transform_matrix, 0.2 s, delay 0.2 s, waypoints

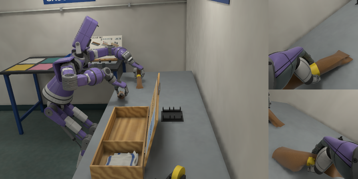R 465 -187 922, 0 16 -99, 99 12 2, 28, tips 13 20 125, 20 65 127, 3 62 127, -12 59 121. L 555 211 919, 0 -1 -100, -100 2 0, 29, tips 18 -20 125, 20 -66 126, 4 -62 127, -13 -59 121. Base. Camera 790 -1868 1628, -13 92 -37, 99 11 -6
right matrix: -0.126 0.992 -0.002 0.465 0.979 0.125 0.158 -0.187 0.157 0.018 -0.987 0.922; gripper: 0.028; thumb: 0.013 0.020 0.125; index: 0.020 0.065 0.127; middle: 0.003 0.062 0.127; ring: -0.012 0.059 0.121
left matrix: -0.019 -1.000 0.001 0.555 -1.000 0.019 -0.005 0.211 0.005 -0.001 -1.000 0.919; gripper: 0.029; thumb: 0.018 -0.020 0.125; index: 0.020 -0.066 0.126; middle: 0.004 -0.062 0.127; ring: -0.013 -0.059 0.121
base: 0.000 0.000 0.000

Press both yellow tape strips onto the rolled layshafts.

right matrix: -0.127 0.992 0.003 0.463 0.984 0.126 0.124 -0.188 0.123 0.019 -0.992 0.912; gripper: 0.013; thumb: 0.018 0.060 0.111; index: 0.020 0.040 0.118; middle: 0.004 0.050 0.121; ring: -0.012 0.056 0.120
left matrix: -0.011 -1.000 0.000 0.553 -1.000 0.011 -0.001 0.211 0.001 0.000 -1.000 0.907; gripper: 0.014; thumb: 0.018 -0.057 0.112; index: 0.020 -0.044 0.118; middle: 0.005 -0.048 0.120; ring: -0.012 -0.056 0.120
